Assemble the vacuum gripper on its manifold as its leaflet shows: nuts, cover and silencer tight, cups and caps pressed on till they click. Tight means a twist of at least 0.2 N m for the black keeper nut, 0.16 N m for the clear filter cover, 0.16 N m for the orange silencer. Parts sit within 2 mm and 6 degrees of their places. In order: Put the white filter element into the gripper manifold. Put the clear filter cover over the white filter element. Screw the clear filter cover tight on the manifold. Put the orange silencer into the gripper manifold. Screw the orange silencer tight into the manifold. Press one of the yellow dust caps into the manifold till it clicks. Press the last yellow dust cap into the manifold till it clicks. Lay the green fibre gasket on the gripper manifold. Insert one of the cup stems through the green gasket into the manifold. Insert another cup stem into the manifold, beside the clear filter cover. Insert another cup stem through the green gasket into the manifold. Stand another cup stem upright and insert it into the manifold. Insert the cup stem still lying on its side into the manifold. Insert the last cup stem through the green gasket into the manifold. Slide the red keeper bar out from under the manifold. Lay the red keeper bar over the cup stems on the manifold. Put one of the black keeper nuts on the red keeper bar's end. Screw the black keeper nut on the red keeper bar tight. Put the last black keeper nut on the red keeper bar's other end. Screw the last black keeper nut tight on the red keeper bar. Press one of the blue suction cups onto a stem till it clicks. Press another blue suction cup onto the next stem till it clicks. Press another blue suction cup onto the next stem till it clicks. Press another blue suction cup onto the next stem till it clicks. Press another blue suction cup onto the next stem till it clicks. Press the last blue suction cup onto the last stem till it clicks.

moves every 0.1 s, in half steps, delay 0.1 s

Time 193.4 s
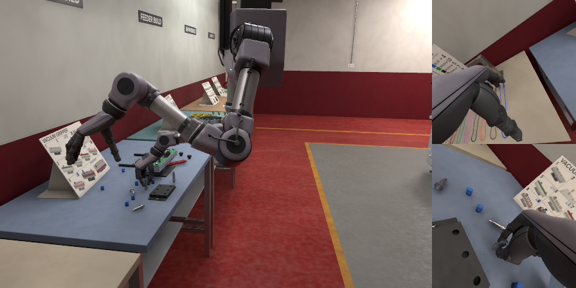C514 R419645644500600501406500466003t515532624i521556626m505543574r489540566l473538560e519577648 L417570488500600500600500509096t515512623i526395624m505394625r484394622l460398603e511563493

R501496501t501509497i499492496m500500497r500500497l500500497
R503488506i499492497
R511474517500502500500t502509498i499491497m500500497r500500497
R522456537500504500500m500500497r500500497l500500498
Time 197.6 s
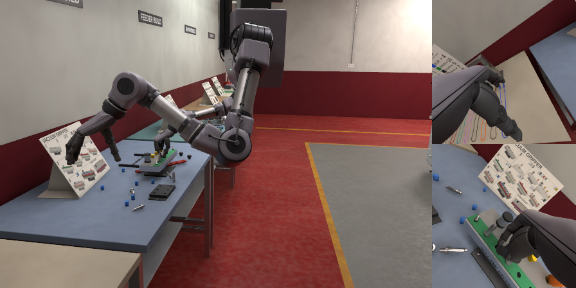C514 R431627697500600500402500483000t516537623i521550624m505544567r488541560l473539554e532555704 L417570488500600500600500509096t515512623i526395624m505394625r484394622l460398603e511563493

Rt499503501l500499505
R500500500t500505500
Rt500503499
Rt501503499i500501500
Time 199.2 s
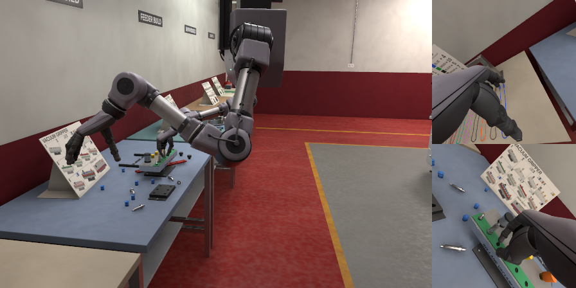C514 R437624696496599510402498480007t515531624i522561625m505544574r489540565l473538559e540553703 L417570488500600500600500509096t515512623i526395624m505394625r484394622l460398603e511563493

R549498476528494515500
R550500474528494515500
R539510471531494515500
R526522464532494516500
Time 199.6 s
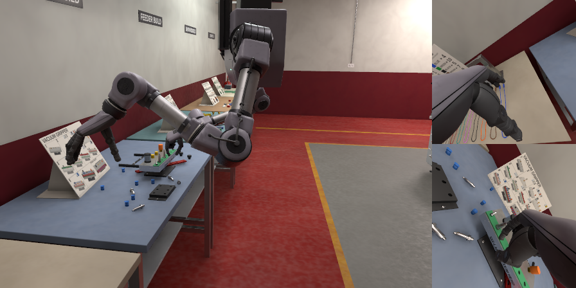C514 R447622692485594530404493474012t515527624i522565626m505544574r489540566l473538560e554555693 L417570488500600500600500509096t515512623i526395624m505394625r484394622l460398603e511563493

R518528458531496518500
R517528459529496516500
R511530462525494515500
R501532466520494512500
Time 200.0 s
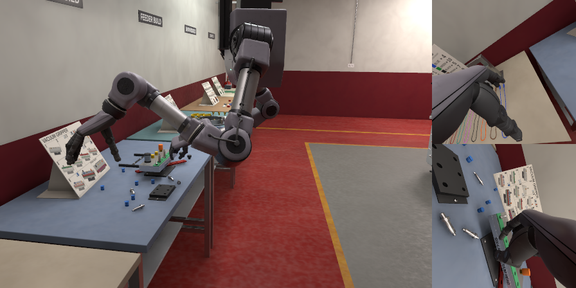C514 R451627685474583549405488470013t515527624i522565626m505544574r489540566l473538560e561561673 L417570488500600500600500509096t515512623i526395624m505394625r484394622l460398603e511563493

R496532470517496512500
R496532470517498512500
R496532470517496512500
R495532472517496512500
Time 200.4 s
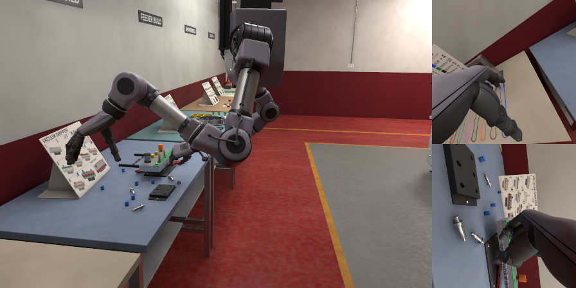C514 R451633678466573560407485465013t515527624i522565626m505544574r489540566l473538560e560563668 L417570488500600500600500509096t515512623i526395624m505394625r484394622l460398603e511563493

R492540472518498513500
R491550470519498515500
R492544480514498512500
R493528496506498506500
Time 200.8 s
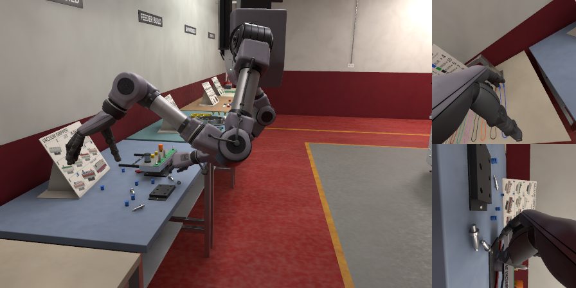C514 R449641672459560568409482462013t515527624i522565626m505544574r489540566l473538560e554568663 L417570488500600500600500509096t515512623i526395624m505394625r484394622l460398603e511564493

R497512503501498501500
hold
R500500500
hold
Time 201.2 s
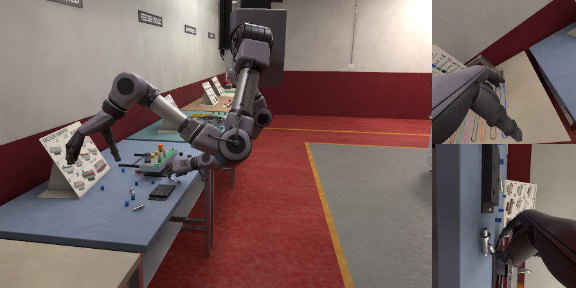C514 R449645671456557569410480460013t515527624i522565626m505544574r489540566l473538560e551569663 L417570488500600500600500509096t515512623i526395624m505394625r484394622l460398603e511563493

hold
hold
R497502506
R494506511
R488512520
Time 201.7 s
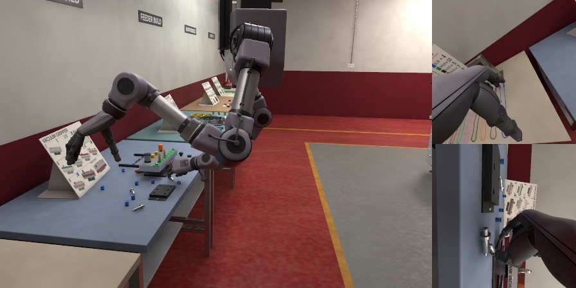C514 R448645672456557569410480460013t515527624i522565626m505544574r489540566l473538560e551569663 L417570488500600500600500509096t515512623i526395624m505394625r484394622l460398603e511563493

R485518522
R484520524
R484520524
R488514520
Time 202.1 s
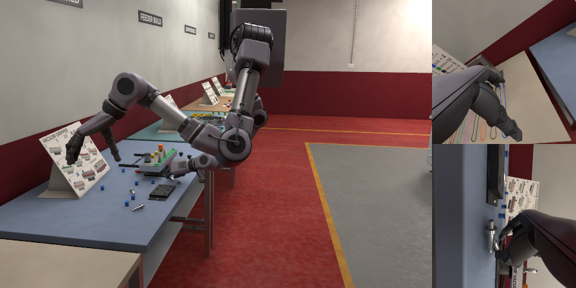C514 R445648677456557569411480460013t515527624i522565626m505544574r489540566l473538560e547570666 L417570488500600500600500509096t515512623i526395624m505394625r484394622l460398603e511563493

R493510513
hold
hold
Rt500501500i500498500
Rt500504500i499495500
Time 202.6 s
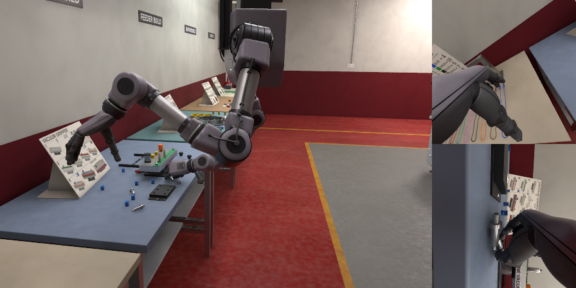C514 R444650679456557569410480460012t515527624i522565626m505544574r489540566l473538560e544571668 L417570488500600500600500509096t515512623i526395624m505394625r484394622l460398603e511563493

hold
Rt500504501i499494500
Rt500503501i499494500
Rt500504500i499494500
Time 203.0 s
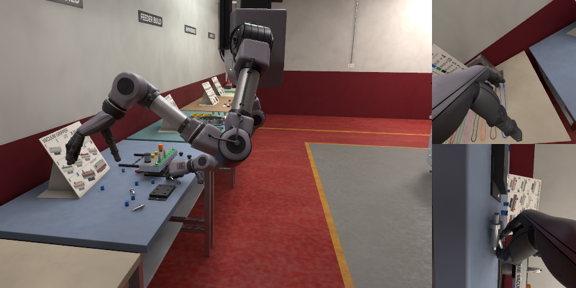C514 R444650679456557569410480460006t515531624i522560626m505544574r489540566l473538560e544571668 L417570488500600500600500509096t515512623i526395624m505394625r484394622l460398603e511563493

Rt500506500i499494500
Rt501503499i500497499
Rt501507498i499493497m500500499r500500499l500500499
Rt502510496i499490495m500500497r500500497l500500497
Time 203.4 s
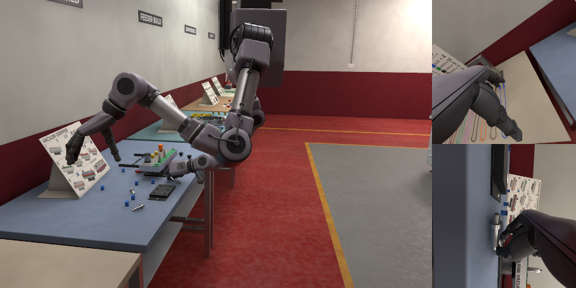C514 R444650679456557569410480460002t514533625i521556626m505544574r489540566l473538560e544571668 L417570488500600500600500509096t515512623i526395624m505394625r484394622l460398603e511563493

Rt501510497
Rm500500497r500500497
Rm500500497r500500497l500500498
Ri499491497m500500497l500500498
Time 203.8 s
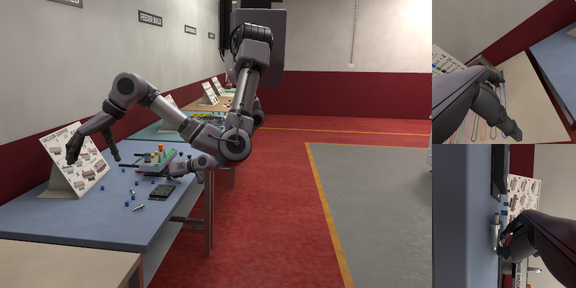C514 R444650679456557569410480460000t514534624i521555625m505544570r489540563l473538557e544571668 L417570488500600500600500509096t515512623i526395624m505394625r484394622l460398603e511563493

Rt503510497m500500497r500500497l500500498
Rm500500497r500500497l500500498
R503498494
R507496487m500500497r500501497l500501498
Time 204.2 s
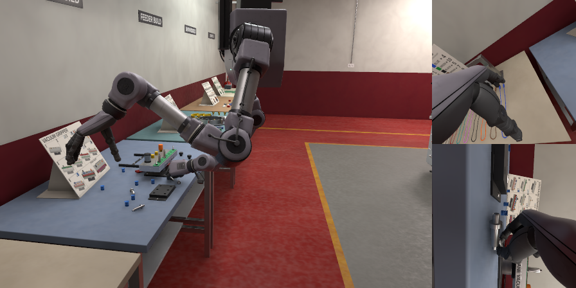C514 R444650679456557569410480460000t514535624i521555626m505544567r489540559l473538554e544571668 L417570488500600500600500509096t515512623i526395624m505394625r484394622l460398603e511563493

R516494476
R522490468499500499500
R522478468493502493500t502509498m500501498r500501499l500501498
R515464478486504488500
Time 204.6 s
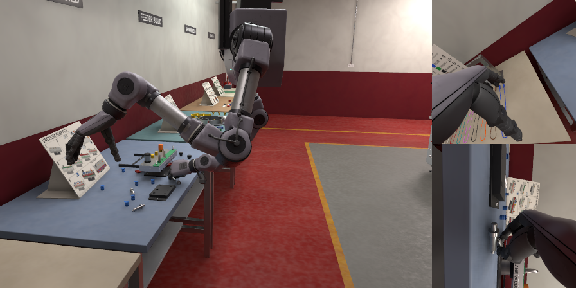C514 R447648674457558569410481460000t514535624i521555626m505544564r488541557l473539553e547570665 L417570488500600500600500509096t515512623i526395624m505394625r484394622l460398603e511563493

R504456496479508487500
R497456511475508485500
R494458517475508485500
R492460518475508485500
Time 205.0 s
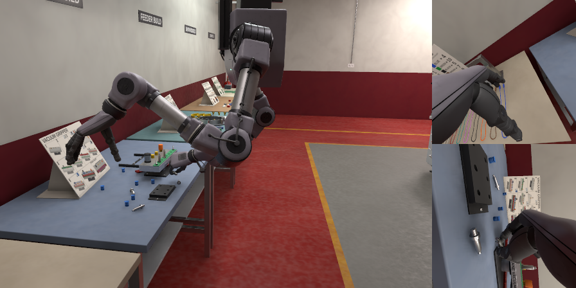C514 R448640673467573560407485468001t514534625i521555626m505545563r488542556l472539551e554568663 L417570488500600500600500509096t515512623i526395624m505394625r484394622l460398603e511563493

R494462520476510487500
R492462521476510487500
R490464524475510485500
R488460528472512485500
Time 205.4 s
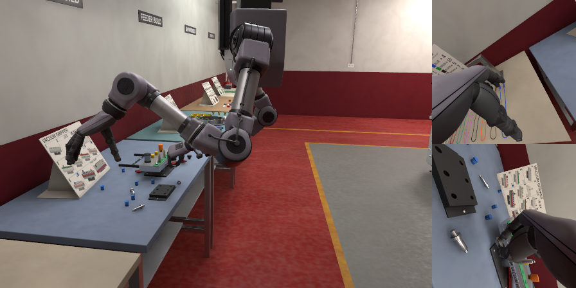C514 R448634676476584549404488475001t514534625i521555626m505545563r488542556l472539551e557567660 L417570488500600500600500509096t515512623i526395624m505394625r484394622l460398603e511563493

R486454535465514484500
R483454549454518480500
R477456563444522479500
R476462570442524480500
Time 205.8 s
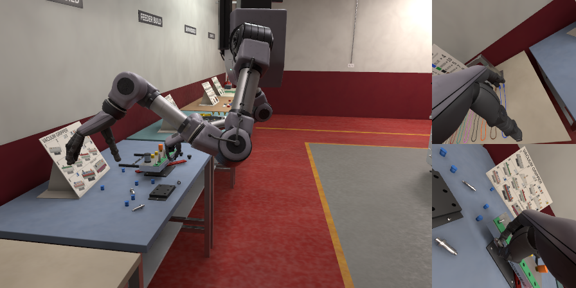C514 R445625684492597522401495489001t514534625i521555626m505545563r488542556l472539551e553564677 L417570488500600500600500509096t515512623i526395624m505394625r484394622l460398603e511563493

R479478565449522485500
R483492560455520488500
R483498558459520492500
R483500560459520495500t503510497i499490496r500501500l500501500
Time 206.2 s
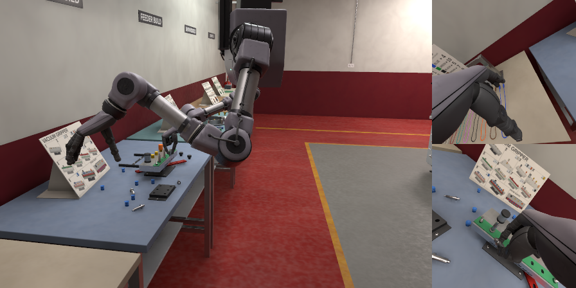C514 R441621696503599488400504504001t514534625i521555626m505545563r488542556l472539551e541546710 L417570488500600500600500509096t515512623i526395624m505394625r484394622l460398603e511563493

R484504559460520496500
R484504556460520496500
R485504553463520496500
R486504552468518498500
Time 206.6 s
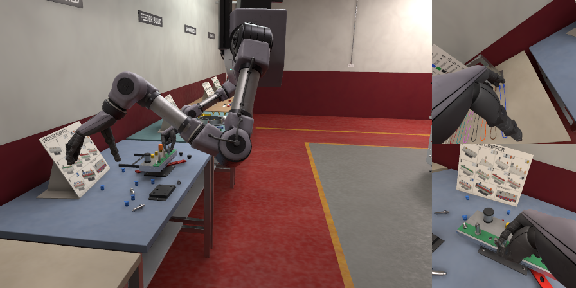C514 R438621707502591460402510516001t514535624i521555626m505545563r488543556l472540551e531533722 L417570488500600500600500509096t515512623i526395624m505394625r484394622l460398603e511563493

R490508542472516499500
R491508534476514501500
R491510531477512499500
R494510528479512501500
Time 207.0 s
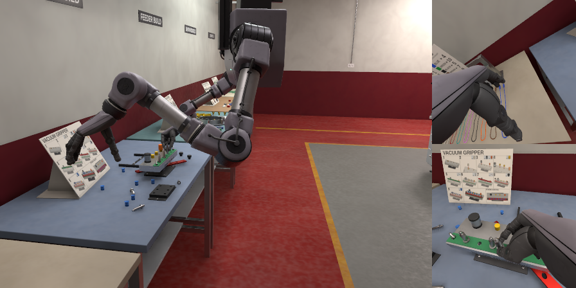C514 R435622715497582443404513524001t514535624i521555626m505545563r488543556l472540551e524530725 L417570488500600500600500509096t515512623i526395624m505394625r484394622l460398603e511563493

R495512521484508501500
R497512511492504500500
R498508504496502498500
hold
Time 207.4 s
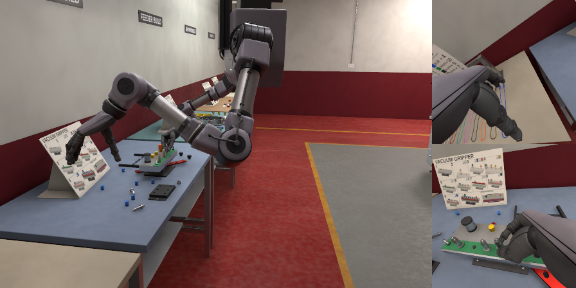C514 R434624718494576436405516528001t514535624i521555626m505545563r488543556l472540551e521534723 L417570488500600500600500509096t515512623i526395624m505394625r484394622l460398603e511563493

Rt504510497
hold
hold
R500502500
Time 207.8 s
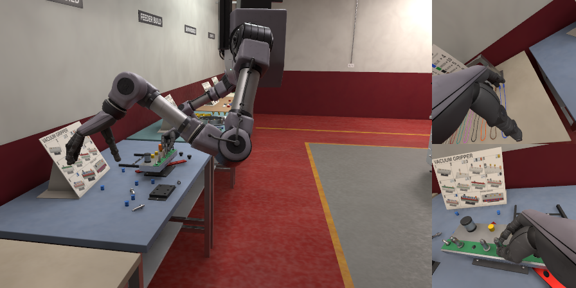C514 R434625718494576435405516528001t515534624i521555626m505545563r488543556l472540551e521535723 L417570488500600500600500509096t515512623i526395624m505394625r484394622l460398603e511563493

R500506500
R499508499
R500510500
R500510500
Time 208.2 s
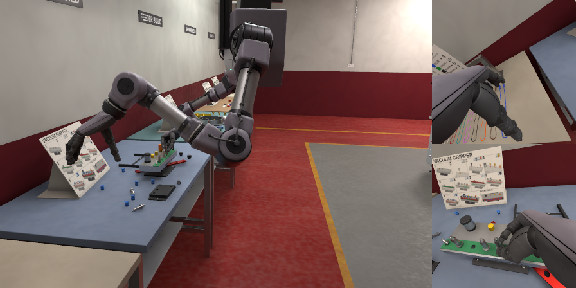C514 R434626718494576435405516528001t515534624i521555626m505545563r488543556l472540551e521536722 L417570488500600500600500509096t515512623i526395624m505394625r484394622l460398603e511563493

R500508500
R500508500
R500510500
R500510500
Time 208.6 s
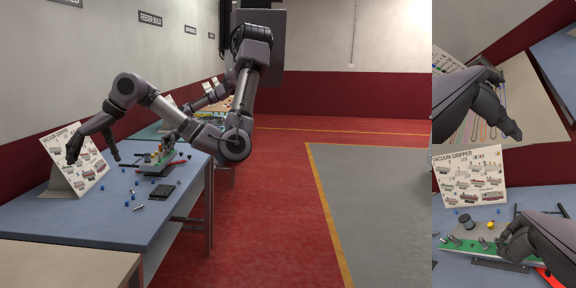C514 R434628718494576435405516528001t515534624i521555626m505545563r488543556l472540551e521538721 L417570488500600500600500509096t515512623i526395624m505394625r484394622l460398603e511563493

R501508499
hold
R500502500
hold
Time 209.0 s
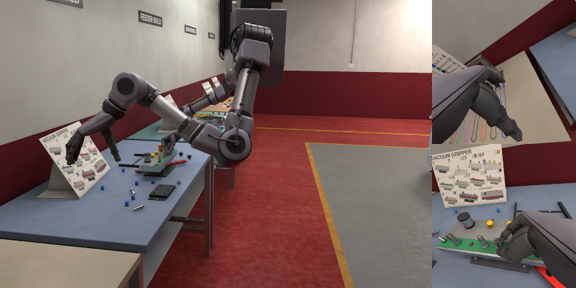C514 R434629718494576435405516528001t515535624i521555626m505545563r488543556l472540551e520539719 L417570488500600500600500509096t515512623i526395624m505394625r484394622l460398603e511563493

hold
R500500500500498500500t502507498i499493497
R500500500500496500500t501502499i500498499
R500500500500496500500t500499500i500501500
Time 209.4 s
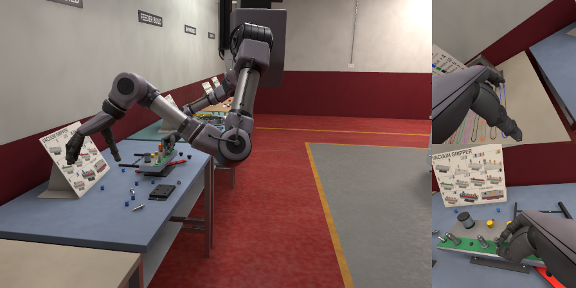C514 R434629718494576435405516527001t515534624i521556626m505545563r488543556l472540551e520540719 L417570488500600500600500509096t515512623i526395624m505394625r484394622l460398603e511563493

R500500500500496500500
R500500500500494500500t500499500i500501500
R499500501500494500500t500499500
R499500501500496500500t500496500i500503500
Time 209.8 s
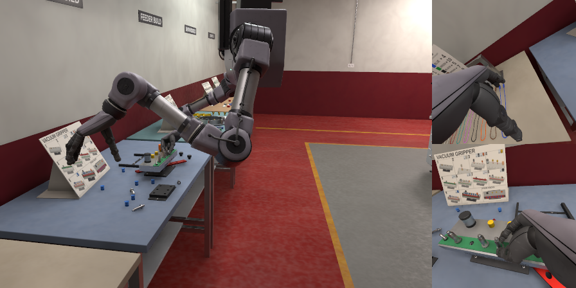C514 R434629718497576435404516524004t514533624i521558626m505545563r488543556l472540551e519540719 L417570488500600500600500509096t515512623i526395624m505394625r484394622l460398603e511563493

R499498501500496500500t501495500i501507500m500499504r500499503l500499503
R501496504t501496500i501506500m500498507r500499505l501498505
R503490511t500499500i500503500m500498507r500499505l501498506
R502484523t500501500m500500506r500499505l500499505
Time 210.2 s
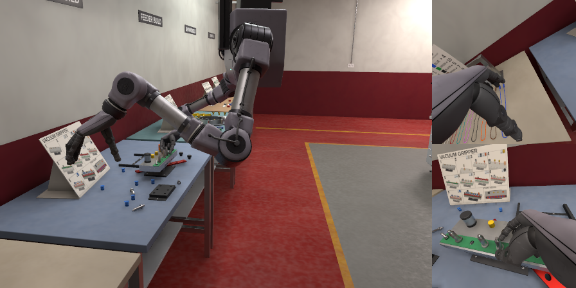C514 R434629719498576435404516521010t515528624i522564626m505543568r488542560l473539555e518540719 L417570488500600500600500509096t515512623i526395624m505394625r484394622l460398603e511563493

R504476530m500501505r500499505
R505468526r500499504l500500502
R511464514500498500500t500499500i500501500m500500502
R516462488500496500500t500498500i500502500
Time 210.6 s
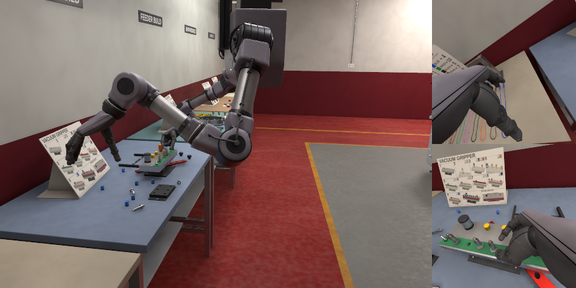C514 R435623724498576435404516522009t515529624i522563626m505544574r489540565l473538559e518535722 L417570488500600500600500509096t515512623i526395624m505394625r484394622l460398603e511563493

R524464458500494500500
R529482429499494501500
R533504410497494500500i500501500
R536530402497492500500
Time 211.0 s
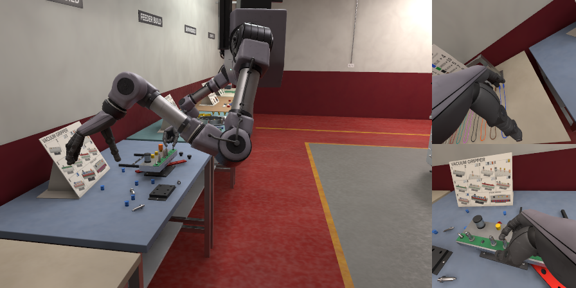C514 R440618714500576435403515518012t515527625i522565626m505544574r489540566l473538559e520523728 L417570488500600500600500509096t515512623i526395624m505394625r484394622l460398603e511563493

R535548400500492500500
R535560398500492500500
R534564396499494501500
R534564402499494501500
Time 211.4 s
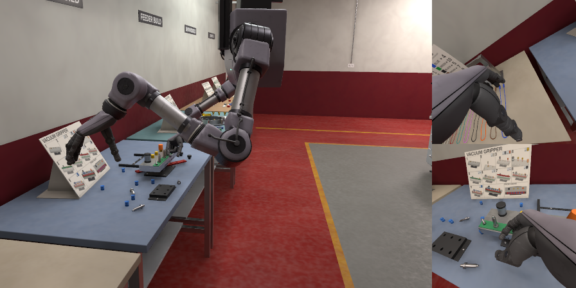C514 R448628693504576435402516512012t515527624i522566626m505544574r489540566l473538559e530533723 L417570488500600500600500509096t515512623i526395624m505394625r484394622l460398603e511563493

R530562410500494500500
R524554430501494499500
R515546449
R509534472500498500500
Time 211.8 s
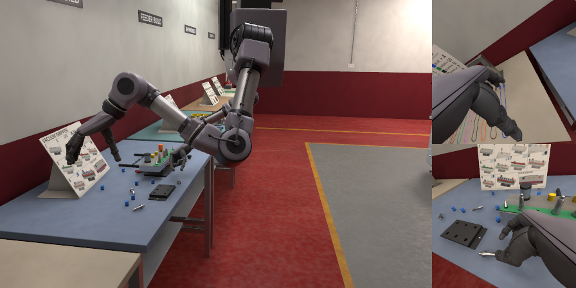C514 R453640676507575435402516508012t515527624i522566626m505544574r489540566l473538559e540551706 L417570488500600500600500509096t515512623i526395624m505394625r484394622l460398603e511563493

R505522487
hold
R500502500
hold
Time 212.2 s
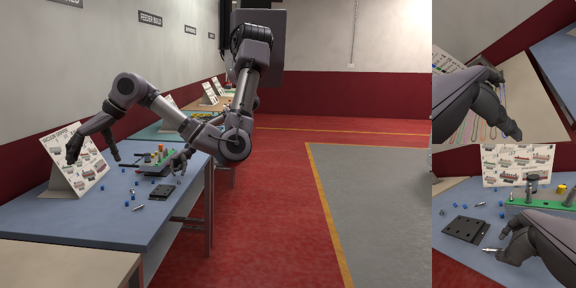C514 R454644673507575435402516508012t515527624i522566626m505544574r489540566l473538559e540556700 L417570488500600500600500509096t515512623i526395624m505394625r484394622l460398603e511563493

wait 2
R500504497
R502510493
R503518486
R503524480
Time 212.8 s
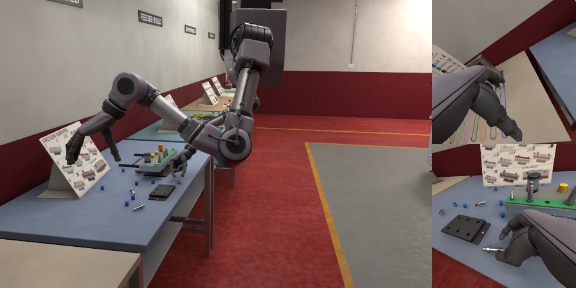C514 R454645673507575435402516508012t515527624i522566626m505544574r489540566l473538559e540556699 L417570488500600500600500509096t515512623i526395624m505394625r484394622l460398603e511563493

R505526476
R503524477
R502518484
R500512489
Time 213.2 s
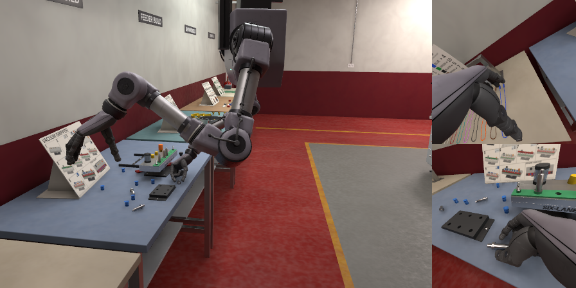C514 R455649669507575435402516508012t515527624i522566626m505544574r489540566l473538559e540561694 L417570488500600500600500509096t515512623i526395624m505394625r484394622l460398603e511563493

R502506496
hold
Rt500502500i500498500
Rt500506500i500495500
hold
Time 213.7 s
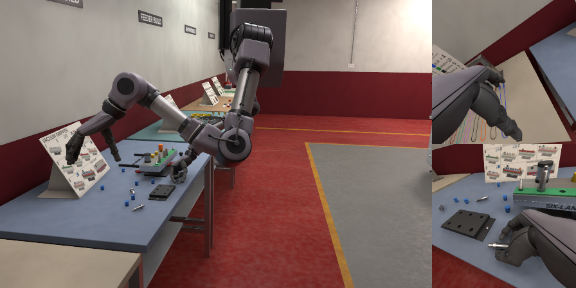C514 R455651667507575435402516508011t515528624i522565626m505544574r489540566l473538559e540562692 L417570488500600500600500509096t515512623i526395624m505394625r484394622l460398603e511563493

Rt500505500i499495500
Rt500505500i499495500
Rt500505500i500495500
Rt500505500i500494500
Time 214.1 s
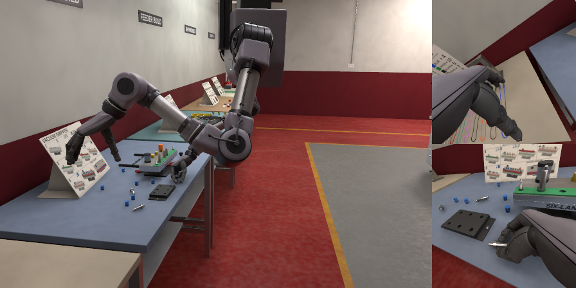C514 R455651667507575435402516508002t515534625i521559626m505544574r489540566l473538559e540562692 L417570488500600500600500509096t515512623i526395624m505394625r484394622l460398603e511563493

Rt500503499i500497499
Rt500507497i499493497m500500499r500500499l500500499
Rt500510496i499491496m500500497r500500497l500500497
hold
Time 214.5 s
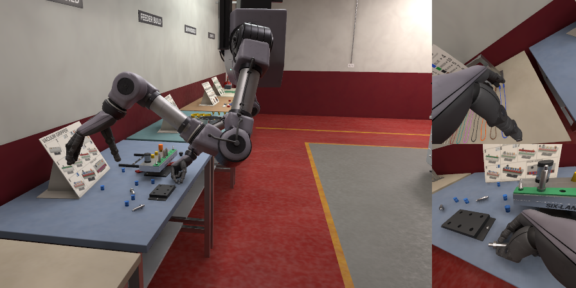C514 R455651667507575435402516508001t515535625i521557626m505544573r489540565l473538559e540562692 L417570488500600500600500509096t515512623i526395624m505394625r484394622l460398603e511563493

Rm500500497r500500497
R500502500501500501500m500500497r500500497l500500498
Rm500500497l500500498
Rm500500497r500500497l500500498
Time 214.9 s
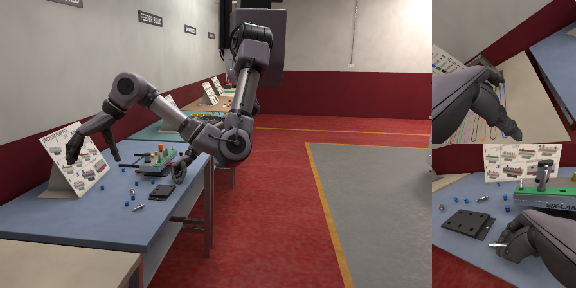C514 R455651667507576435402516508000t515535624i521556626m505544569r489540561l473538555e540562692 L417570488500600500600500509096t515512623i526395624m505394625r484394622l460398603e511563493

R500500500m500500497r500501497l500501498
R500494500
R500486500503500500500m500500497r500501498l500501498
R501476504513500502500t502508498i499493497r500501498l500501498
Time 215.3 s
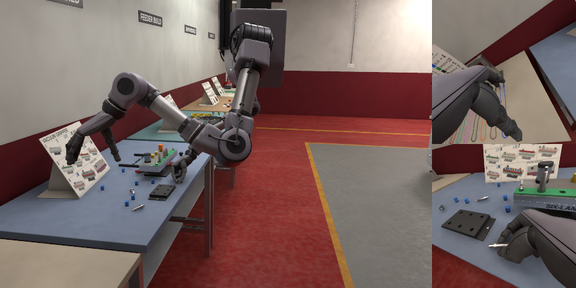C514 R455650667507576435402516508000t514536624i521556626m505544566r488541558l473539553e541562692 L417570488500600500600500509096t515512623i526395624m505394625r484394622l460398603e511563493

R503468509525500503500t503505499i500495498m500501499r500501499l500501499
R504470510535500505500i500496499m500501501r500500501l500500501
R501480510538502505500t503506499i500495499m500500502r500499503
R501486510541502505500t502507498i499493498
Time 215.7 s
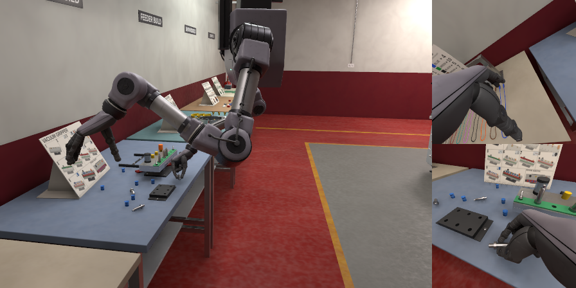C514 R456645670505587451401512510001t515535624i521557626m505544565r488542557l472540552e547560691 L417570488500600500600500509096t515512623i526395624m505394625r484394622l460398603e511563493

R501488510542502504500t501508498i499492497r500500501
R503490511545504504500i499491497m500500499r500501499
R501494513548506504500t502509497i499490496m500501498r500501498l500500499
R503496511549506503500r500501498l500501498
